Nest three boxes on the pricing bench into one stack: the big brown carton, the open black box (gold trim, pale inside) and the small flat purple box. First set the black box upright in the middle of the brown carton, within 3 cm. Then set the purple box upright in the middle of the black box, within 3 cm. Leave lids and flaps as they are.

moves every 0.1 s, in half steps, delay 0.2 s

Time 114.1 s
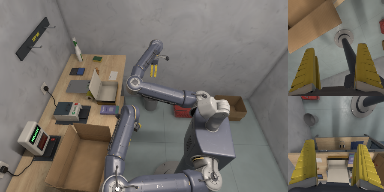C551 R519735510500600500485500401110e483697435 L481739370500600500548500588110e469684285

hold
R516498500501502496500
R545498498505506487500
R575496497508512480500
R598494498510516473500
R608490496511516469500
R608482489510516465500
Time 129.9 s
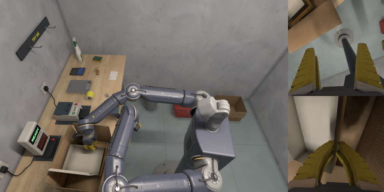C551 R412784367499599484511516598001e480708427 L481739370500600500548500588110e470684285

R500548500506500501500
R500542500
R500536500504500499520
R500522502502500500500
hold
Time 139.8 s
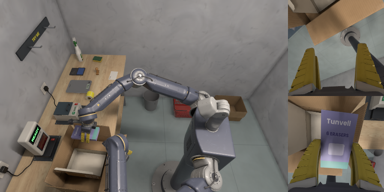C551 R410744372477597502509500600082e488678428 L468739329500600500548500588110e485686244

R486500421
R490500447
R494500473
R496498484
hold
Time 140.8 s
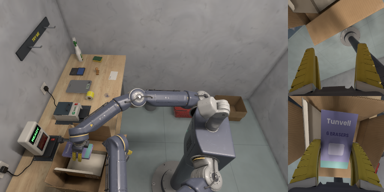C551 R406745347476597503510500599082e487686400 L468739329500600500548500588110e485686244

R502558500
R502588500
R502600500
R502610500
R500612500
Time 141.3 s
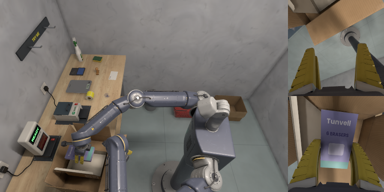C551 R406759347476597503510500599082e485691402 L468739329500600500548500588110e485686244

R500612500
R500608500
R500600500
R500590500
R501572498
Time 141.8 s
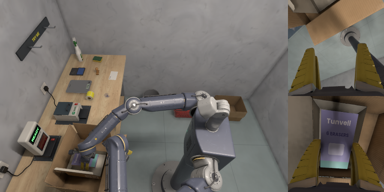C551 R406786347476597503510500599082e482709402 L468739328500600500548500588110e485686244

R501556498
R500546500
R499540502500500500510
R499524502500500500506
R502508500
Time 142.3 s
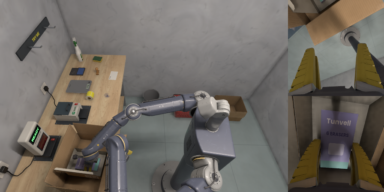C551 R406806347476597503510500599082e482722400 L468739328500600500548500588110e485686244

hold
hold
hold
hold
hold
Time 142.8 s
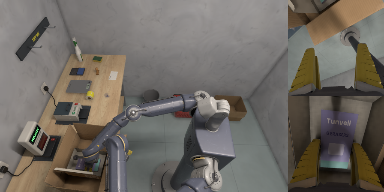C551 R406808347476597502510500599085e482724400 L468739329500600500548500588110e485686244

hold
hold
R500472500
R500442500
R498412500
R498396500
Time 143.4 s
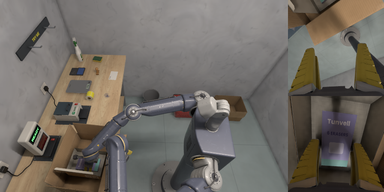C551 R406806347476597503510500599091e482723400 L468739328500600500548500588110e485686244

R500386500
R502386500
R500388500
R498386500
R500386500
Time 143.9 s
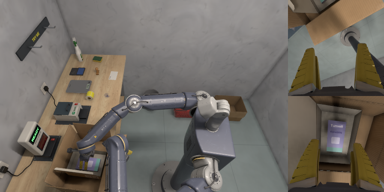C551 R406775347476597503510500600091e482704403 L468739328500600500548500588110e485686244

R501388504
R506392517
R512400536
R523424564
R533450589
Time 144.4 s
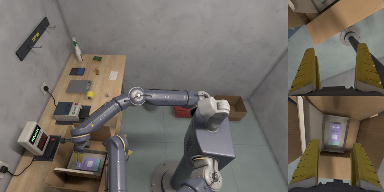C551 R407746349476597503510500599091e486687403 L468739328500600500548500588110e485686244

R536466602
R537472606e527450615
R538476604
R539476606
R537476604
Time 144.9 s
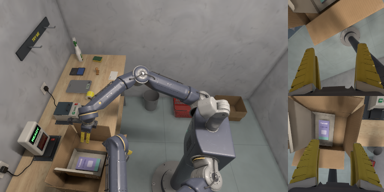C551 R416733374475597502510500600091e491671429 L468739328500600500548500588110e485686244

R536476601
R529482582
R522486559
R511494530
hold
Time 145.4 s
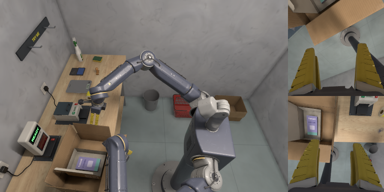C551 R425727398476597502510500600091e501663454 L468739329500600500548500588110e485686244

hold
hold
hold
hold
hold
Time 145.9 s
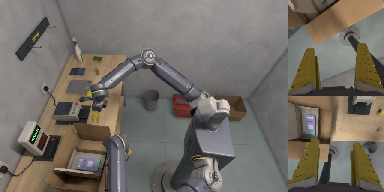C551 R425727401476597503510500599091e503663457 L468739329500600500548500588110e485686244

hold
hold
hold
hold
hold
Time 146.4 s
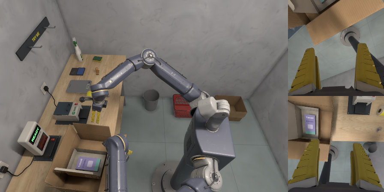C551 R425727401476597503510500599091e503663457 L468739329500600500548500588110e485686244

done
